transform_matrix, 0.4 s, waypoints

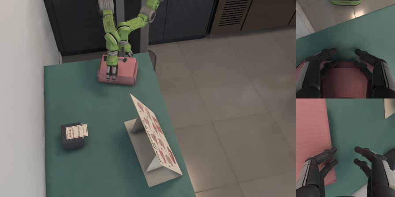R 723 -18 99, 37 0 -93, 93 1 37, 43, tips 19 -29 147, 18 30 146, -18 30 147, -18 -29 146. L 504 18 30, 13 0 -99, -1 100 0, 44, tips 18 30 146, 18 -30 147, -18 -31 147, -18 30 147. Base. Camera 1857 274 1428, -60 -3 -80, -11 99 4
right matrix: -0.013 0.928 0.373 0.723 1.000 0.012 0.004 -0.018 0.000 0.374 -0.928 0.099; gripper: 0.043; thumb: 0.019 -0.029 0.147; index: 0.018 0.030 0.146; middle: -0.018 0.030 0.147; ring: -0.018 -0.029 0.146
left matrix: -0.992 -0.010 0.127 0.504 -0.011 1.000 -0.001 0.018 -0.127 -0.003 -0.992 0.030; gripper: 0.044; thumb: 0.018 0.030 0.146; index: 0.018 -0.030 0.147; middle: -0.018 -0.031 0.147; ring: -0.018 0.030 0.147
base: 0.000 0.000 0.000

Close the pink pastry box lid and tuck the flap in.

right matrix: -0.014 0.928 0.372 0.720 1.000 0.010 0.010 -0.018 0.006 0.372 -0.928 0.094; gripper: 0.049; thumb: 0.019 -0.034 0.147; ring: -0.018 -0.036 0.147
left matrix: -0.985 -0.011 0.172 0.510 -0.011 1.000 0.001 0.017 -0.172 -0.001 -0.985 0.078; gripper: 0.043; ring: -0.018 0.029 0.147
